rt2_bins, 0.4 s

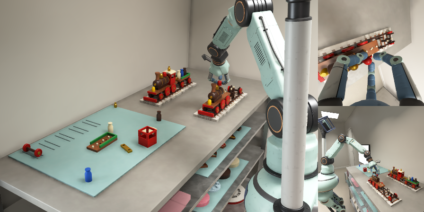R 426 -521 154, 16 -58 -80, -72 -62 30, 19, tips 0 -18 147, 13 7 145, -16 11 147. Base. Camera -183 981 683, 50 -78 -39, -84 -54 1

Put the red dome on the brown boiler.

0 128 128 121 128 128 128 248 128 128 128 128 128 128 128 128 128 128 128 128
